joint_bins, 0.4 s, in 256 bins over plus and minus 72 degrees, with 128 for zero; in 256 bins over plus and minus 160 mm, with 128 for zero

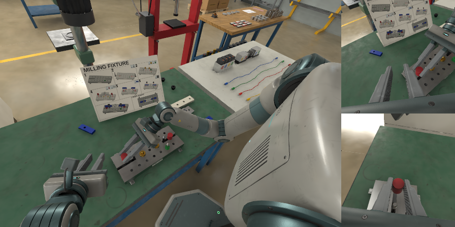R joints 12 11 -32 118 -138 76 -26, 494 71 964, 26 72 -64, 94 -34 0, 27. L joints 12 42 -15 137 -123 71 -2, 514 165 1086, 50 -61 -62, -77 -64 0, 28. Torso joints 875. Camera 220 255 1603, 29 -60 -75, -84 -54 10

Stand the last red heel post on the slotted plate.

127 128 127 124 128 124 125 1 128 128 128 128 128 128 128 56 128
